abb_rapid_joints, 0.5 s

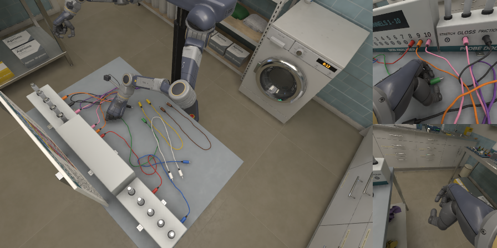R joints 100 57 -76 114 55 -71 47, 440 -399 130, 24 35 -91, 82 -57 0, 10, tips 17 29 106, 18 65 108, 6 44 74, -10 40 66, -22 39 60. L joints 27 77 -116 96 25 -63 134, 536 56 -4, 21 -37 -91, -87 -49 0, 14, tips 17 -27 106, 17 -67 107, 6 -44 75, -10 -40 66, -21 -39 59. Torso joints 580. Base. Camera 739 669 982, -40 -26 -88, -68 72 10
T_ROB_R: MoveAbsJ [99.7,56.6,-75.9,113.7,55.4,-70.9,46.9], vmax, fine, tool0;
T_ROB_R: g_MoveTo 10.1;
T_ROB_R: Set_thumb [17.0,29.2,106.2];
T_ROB_R: Set_index [17.9,65.1,107.9];
T_ROB_R: Set_middle [6.4,43.5,74.2];
T_ROB_R: Set_ring [-9.9,40.2,65.7];
T_ROB_R: Set_little [-21.5,38.9,59.6];
T_ROB_L: MoveAbsJ [27.4,77.2,-115.8,95.8,24.9,-63.2,134.3], vmax, fine, tool0;
T_ROB_L: g_MoveTo 13.6;
T_ROB_L: Set_thumb [17.5,-26.9,105.9];
T_ROB_L: Set_index [17.2,-67.4,107.3];
T_ROB_L: Set_middle [6.3,-43.6,74.5];
T_ROB_L: Set_ring [-9.8,-39.8,66.3];
T_ROB_L: Set_little [-21.4,-39.5,59.2];
Set_torso [580.4];
Set_base [0.0,0.0,0.0];

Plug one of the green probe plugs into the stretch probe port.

T_ROB_R: MoveAbsJ [99.6,56.7,-75.9,113.6,55.4,-70.9,47.0], vmax, fine, tool0;
T_ROB_R: Set_thumb [17.0,29.1,106.2];
T_ROB_R: Set_index [17.7,65.3,107.8];
T_ROB_R: Set_middle [6.4,43.7,73.7];
T_ROB_R: Set_ring [-9.9,40.1,65.7];
T_ROB_R: Set_little [-21.5,38.9,59.5];
T_ROB_L: MoveAbsJ [27.3,77.0,-115.9,95.6,24.8,-63.2,134.4], vmax, fine, tool0;
T_ROB_L: g_MoveTo 7.1;
T_ROB_L: Set_thumb [17.4,-30.9,106.8];
T_ROB_L: Set_index [18.3,-61.8,107.4];
T_ROB_L: Set_middle [6.3,-43.6,74.6];
T_ROB_L: Set_ring [-9.8,-39.9,66.5];
T_ROB_L: Set_little [-21.2,-39.4,58.9];
